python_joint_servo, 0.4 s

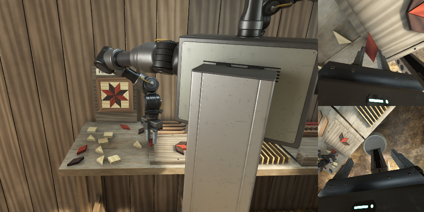R joints 131 0 -88 121 -68 36 -142, 317 13 453, 0 0 -100, 0 -100 0, 110. L joints 69 76 -115 133 -56 -34 -57, 243 420 75, 0 0 -100, -26 -97 0, 34. Torso joints 862. Base. Camera -673 -91 654, 83 43 -35, 46 -89 2
right.servo_j([2.288, 0.006, -1.533, 2.104, -1.185, 0.623, -2.474])
right.gripper.move(0.110)
left.servo_j([1.200, 1.328, -2.005, 2.320, -0.985, -0.586, -1.002])
left.gripper.move(0.034)
torso.move(0.862)
base.move(0.000, 0.000, 0.000)

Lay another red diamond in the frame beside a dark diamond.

right.servo_j([2.288, 0.006, -1.532, 2.105, -1.184, 0.623, -2.472])
left.servo_j([1.203, 1.004, -1.982, 2.359, -1.158, -0.647, -0.568])
left.gripper.move(0.024)
